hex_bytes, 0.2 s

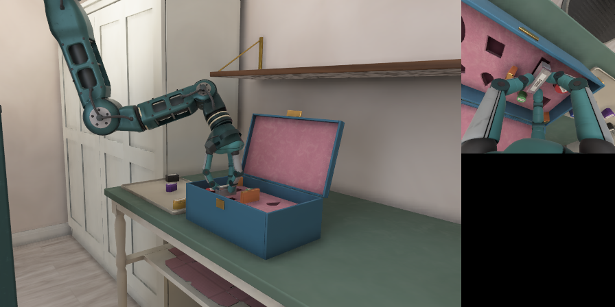R -5 238 900, 6 100 5, -64 0 77, 25, tips 0 -18 154, 19 11 153, -19 11 154. Base. Camera 349, 0 17 99, 100 -2 0

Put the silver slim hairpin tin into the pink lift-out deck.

7F77F98327C77E581FEE4800800800800800800800800800800800800
